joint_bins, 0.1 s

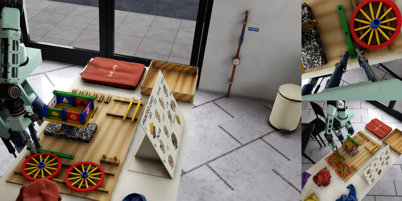R joints 48 41 -16 110 50 31 -103, 323 -404 32, 26 0 -97, -1 -100 0, 32. Torso joints 363. Base. Camera 955 -1403 1070, -12 81 -57, 98 19 7

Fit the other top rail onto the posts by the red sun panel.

128 128 128 128 128 128 128 40 128 128 128 128
